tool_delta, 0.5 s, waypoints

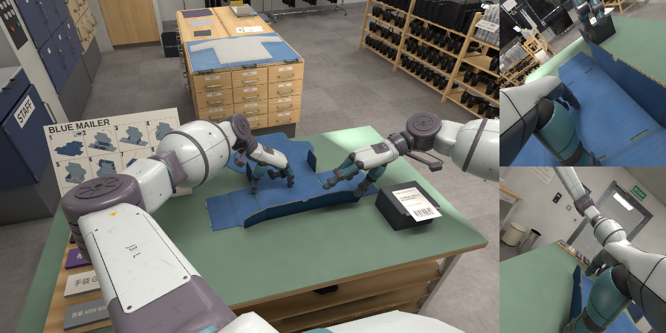R 245 608 633, -49 87 -6, -83 -49 -26, 68, tips 21 -2 153, 21 118 155, 9 55 93. L 50 694 738, 0 100 0, -98 0 -22, 69, tips 21 2 153, 21 -119 154, 9 -55 91. Base. Camera 1535, -2 64 77, 100 3 0

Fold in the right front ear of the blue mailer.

R483478529491498520500t500500500i500500500m500499500 L501503518500501500497t500498500i501502501m500501499 B500500500
